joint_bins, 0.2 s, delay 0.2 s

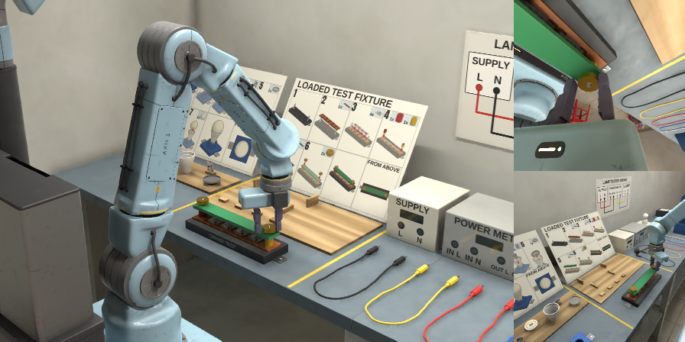R joints 5 9 -1 130 -12 47 104, 402 -35 73, 0 0 -100, 85 -53 0, 34. Torso joints 379. Camera -598 -945 736, 67 65 -37, 69 -72 -1

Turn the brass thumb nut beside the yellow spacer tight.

127 112 127 127 126 129 130 120 128
